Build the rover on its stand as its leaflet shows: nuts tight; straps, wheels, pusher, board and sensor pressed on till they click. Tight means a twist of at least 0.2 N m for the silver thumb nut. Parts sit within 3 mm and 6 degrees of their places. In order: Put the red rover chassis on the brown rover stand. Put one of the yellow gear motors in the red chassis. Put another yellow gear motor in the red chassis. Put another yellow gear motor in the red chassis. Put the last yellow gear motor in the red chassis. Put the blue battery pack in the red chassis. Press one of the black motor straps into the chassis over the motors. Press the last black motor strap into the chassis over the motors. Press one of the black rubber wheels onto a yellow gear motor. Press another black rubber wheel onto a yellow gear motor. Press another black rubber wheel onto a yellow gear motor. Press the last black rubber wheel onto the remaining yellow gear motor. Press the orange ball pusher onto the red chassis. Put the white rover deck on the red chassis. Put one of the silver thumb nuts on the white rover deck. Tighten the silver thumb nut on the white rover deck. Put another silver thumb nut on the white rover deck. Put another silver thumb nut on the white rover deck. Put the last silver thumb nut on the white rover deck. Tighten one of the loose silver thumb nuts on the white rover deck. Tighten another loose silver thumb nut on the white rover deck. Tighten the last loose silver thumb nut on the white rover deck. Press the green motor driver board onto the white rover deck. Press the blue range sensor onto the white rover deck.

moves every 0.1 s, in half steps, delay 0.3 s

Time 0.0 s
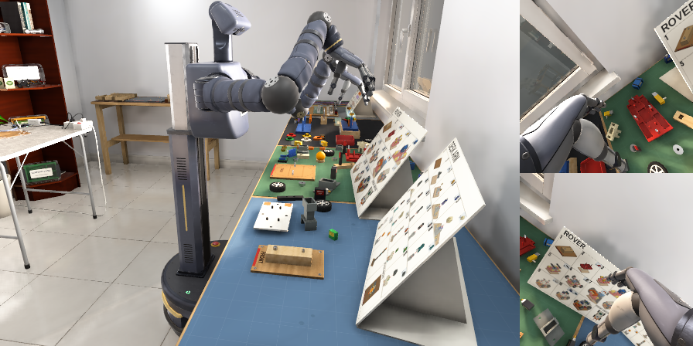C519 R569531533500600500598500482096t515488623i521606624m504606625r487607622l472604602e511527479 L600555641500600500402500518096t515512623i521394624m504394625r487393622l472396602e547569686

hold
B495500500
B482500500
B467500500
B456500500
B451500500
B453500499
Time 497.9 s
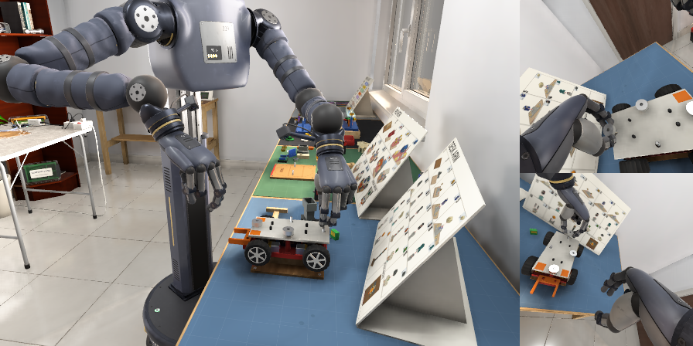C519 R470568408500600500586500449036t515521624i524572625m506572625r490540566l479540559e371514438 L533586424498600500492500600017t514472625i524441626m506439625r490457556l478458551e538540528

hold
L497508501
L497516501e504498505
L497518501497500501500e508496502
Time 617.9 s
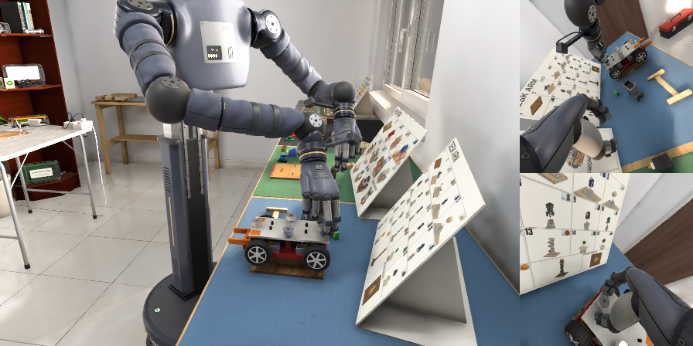C519 R533590425500600500514500401037t515521624i523573625m506573625r490540566l479539559e452524434 L556580498500600500507500600037t514480625i523427625m507427625r490460566l479461559e556539601

R500500500500502500500t501517494i499494498m500493496r500501498l500500498
R500500500500504500500t503527489i498489496m500489494r500500497l501500497
R500498500500508500500t503527489i498488496m500487494r500500497
R500498500500514500500t503527488i498487495r500500497l501501498
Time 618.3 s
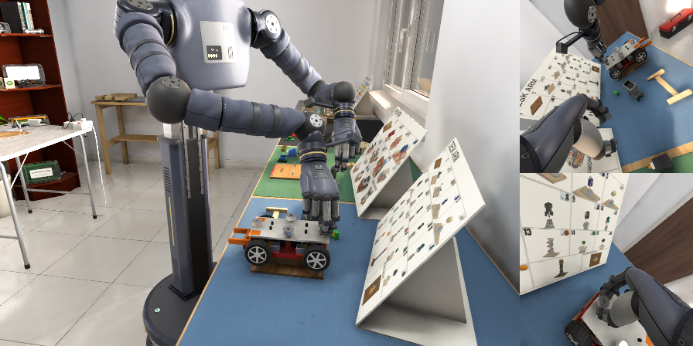C519 R533590425500600500512500401019t515530624i524564625m506564625r490540565l479539559e452524434 L556580498500600500507500600037t514480625i523427625m507427625r490460566l479461559e556539601

R500498500500520500500t502526489r500500497l500500498
R500498500500522500500t503525490i498488496l500500498
R500498500500522500500t504524490i498489496r500500497l500500498
R497498501500520500500
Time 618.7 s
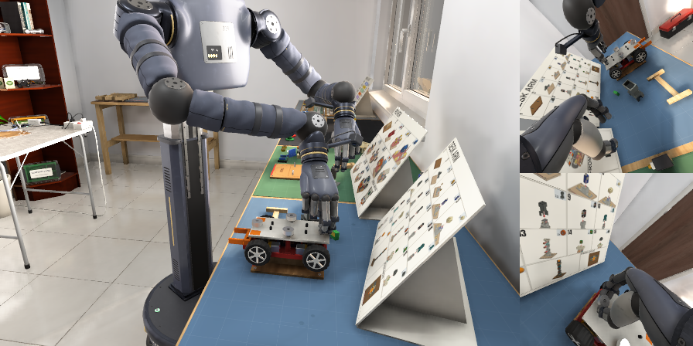C519 R533591425500600500506500400016t515533623i523563625m506564624r490540562l479540556e454525435 L556580498500600500507500600037t514480625i523427625m507427625r490460566l479461559e556539601

R497498501500516500500t505522491i499491497m499488495r500501497l500501498
R497500501500514500500t506521492l500501498
Rm499488495
Rt507520493r499501499l500501499
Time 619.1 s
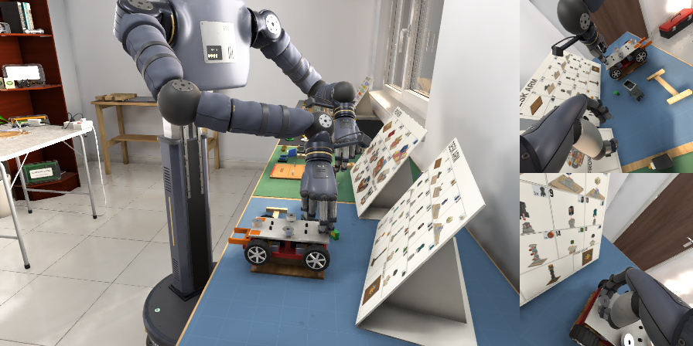C519 R533590425500600500489500401016t513532623i523562624m507565624r490540559l479540554e458526438 L556580498500600500507500600037t514480625i523427625m507427625r490460566l479461559e556539601

hold
hold
R497498501500502500500t507520493i498492498m499489496r500502499l500500499
hold
Rt508520493
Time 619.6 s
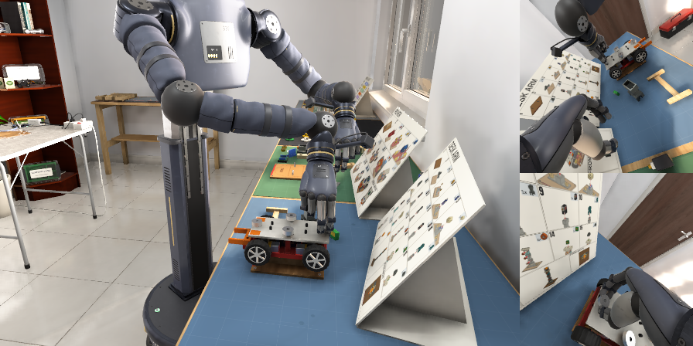C519 R533591425500600500485500401016t513532623i525562624m507565624r490542557l478542551e458526439 L556580498500600500507500600037t514480625i523427625m507427625r490460566l479461559e556539601

Ri497491497
hold
Rt508519494
hold
R497500501500504500500
R497500501500506500500
R497500501500508500500
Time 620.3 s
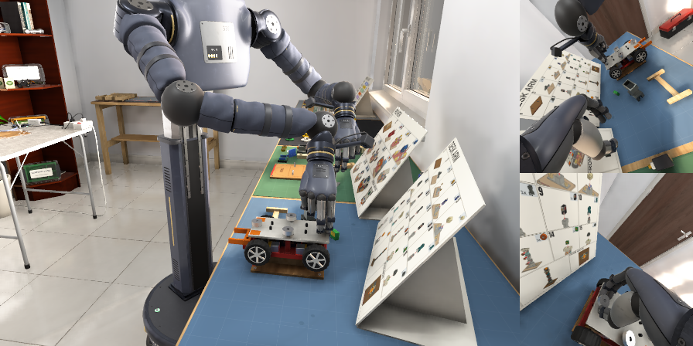C519 R533590425500600500484500401016t514532624i524563625m506564625r490543556l478542551e458526439 L556580498500600500507500600037t514480625i523427625m507427625r490460566l479461559e556539601

R497500501500508500500t508518493i498492497m500491496
hold
Rt509518493
Rt509520493i498491497m499489496
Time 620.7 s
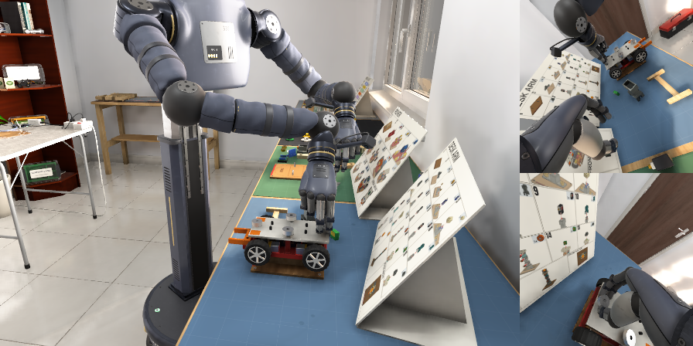C519 R533590425500600500480500402017t514532624i524563625m506565625r490543556l478542551e459527439 L556580498500600500507500600037t514480625i523427625m507427625r490460566l479461559e556539601

Rt509522491i498489496m499488495
Rt509523491
hold
hold
hold
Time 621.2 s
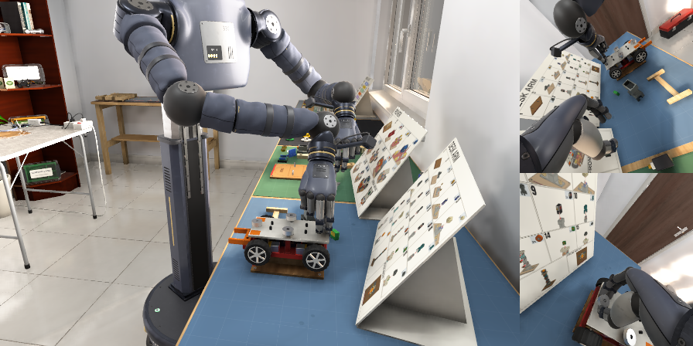C519 R533590425500600500480500402017t514532623i524563625m506564625r490543556l478542551e459527439 L556580498500600500507500600037t514480625i523427625m507427625r490460566l479461559e556539601

R497498501500506500500
R497498501500508500500
R497500501500508500500
R497500501500508500500t510522491
Re507494500
hold
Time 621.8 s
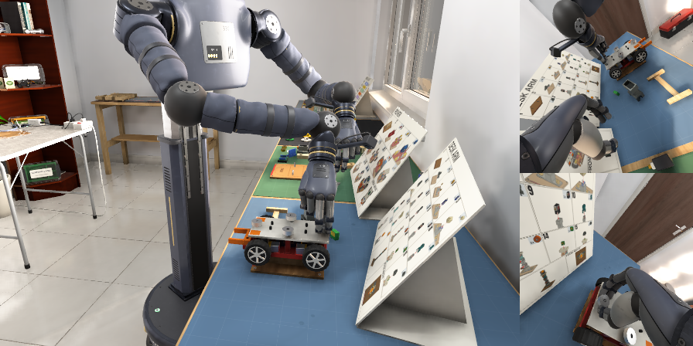C519 R533590425500600500477500403016t514532623i524563624m506565625r490543556l478542551e460527440 L556580498500600500507500600037t514480625i523427625m507427625r490460566l479461559e556539601

hold
Rt500520492m500487494
Rt499521492i498489496
hold
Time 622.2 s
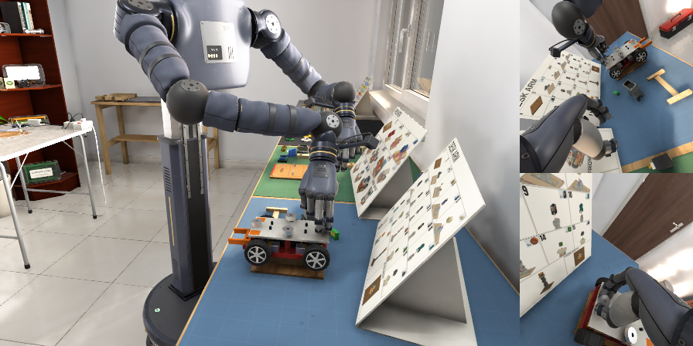C519 R533590424500600500474500403014t522534623i524562624m506564624r490543556l478542551e461526440 L556580498500600500507500600037t514480625i523427625m507427625r490460566l479461559e556539601

Rt499521492
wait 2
Rt499511497i499495499m499493498
Rt501500500i500500501m500499500
Rt500499500i500502500m500501500
Rt500498500i500502500m500503500
Rt500497499i500503499m500504499
Rt498492500i500506500m500506500r500499502l500499501
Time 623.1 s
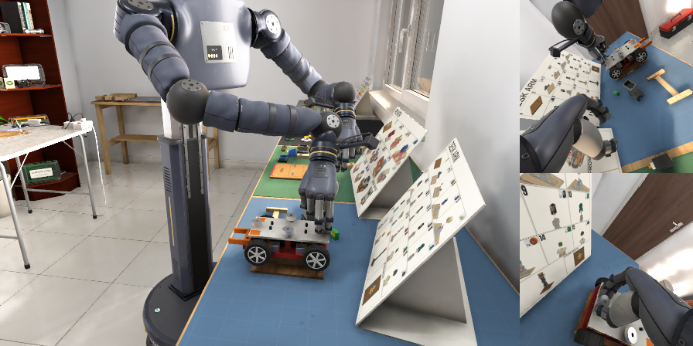C519 R533590424500600500474500403017t521532624i524563625m506565625r490543556l478542551e461526440 L556580498500600500507500600037t514480625i523427625m507427625r490460566l479461559e556539601

Rt496491500i499508500r500500504l501498505
Rt495493501r500499504l501499504
Ri500502501m500501501r500497504l501498504
Rt497499501r500497504l500499504
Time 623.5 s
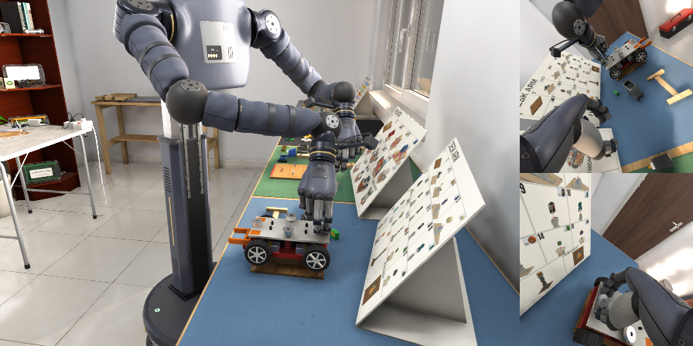C519 R533590425500600500474500404031t520525623i524570625m506571624r490543558l478540552e460526440 L556580498500600500507500600037t514480625i523427625m507427625r490460566l479461559e556539601

R500498500r500499504
Rr500501503l500501503
R500492500r500500502l501500502
R500482500r500500502
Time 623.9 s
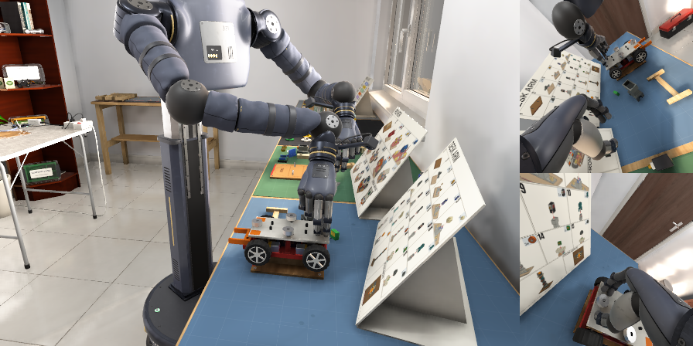C519 R533590425500600500474500404036t515521624i524572626m506572625r490540563l478539558e460526440 L556580498500600500507500600037t514480625i523427625m507427625r490460566l479461559e556539601

R500474500
R500472500
R500480500
hold
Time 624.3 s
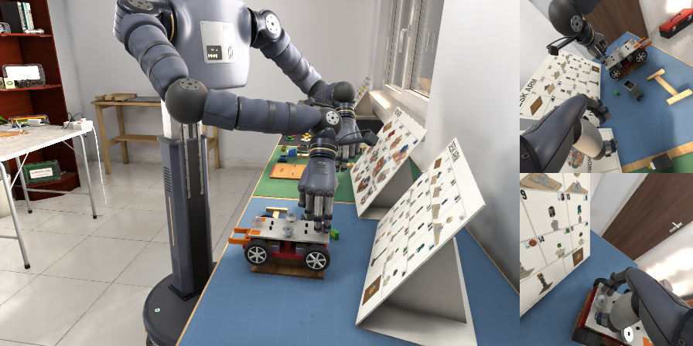C519 R533588425500600500474500403036t515521625i524572626m506572625r490540566l479539560e460526439 L556580498500600500507500600037t514480625i523427625m507427625r490460566l479461559e556539601

R498498499
hold
hold
hold
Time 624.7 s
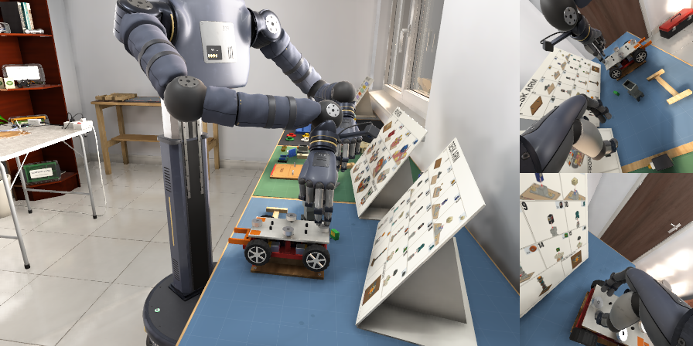C519 R533584425500600500474500403036t515521625i524572626m506572625r490540566l479539560e460524438 L556580498500600500507500600037t514480625i523427625m507427625r490460566l479461559e556539601

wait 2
R480500495t500499500i500501500m500501500
R455500489
R435500484
R428498479
R436498482501500503500e442496472
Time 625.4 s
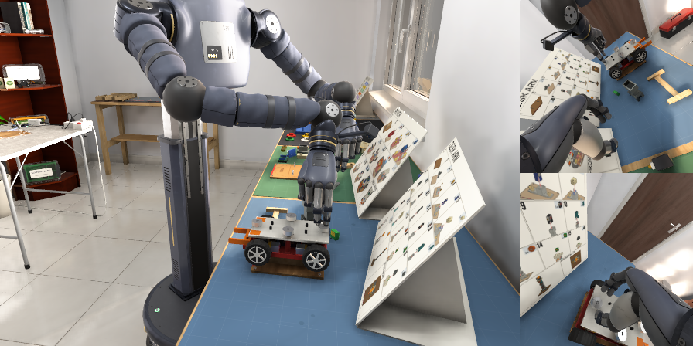C519 R531584424500600500474500403036t515521625i524572626m506572625r490540566l479539560e458524437 L556580498500600500507500600037t514480625i523427625m507427625r490460566l479461559e556539601

R451500489e457492478
R474500493
R492500498
hold
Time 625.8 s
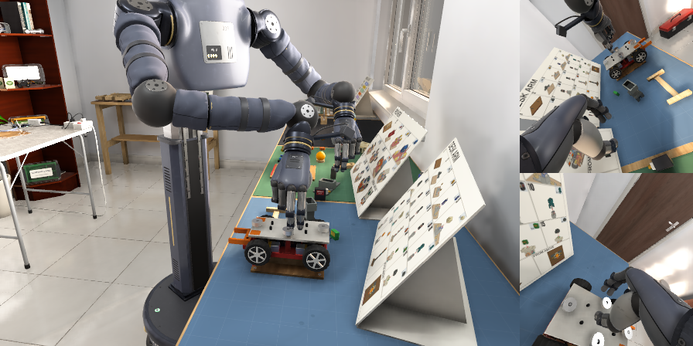C519 R516584420500600500474500403037t515521625i524573626m506573625r490540566l479539560e443525430 L556580498500600500507500600037t514480625i523427625m507427625r490460566l479461559e556539601

hold
hold
hold
hold
